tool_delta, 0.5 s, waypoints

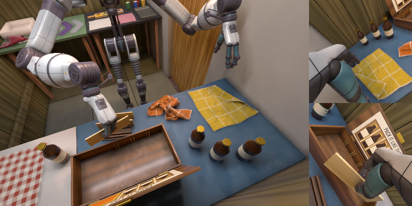R -238 542 281, -24 95 -22, 65 -2 -76, 1, tips 22 44 153, 31 66 154, 5 65 155. L 342 475 666, 0 100 0, -23 0 97, 119, tips 21 13 152, 30 -130 154, 6 -130 154. Base. Camera 717, -5 79 61, 100 6 0

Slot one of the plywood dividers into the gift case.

R482556509475498436499t501514495i499491497m501496497
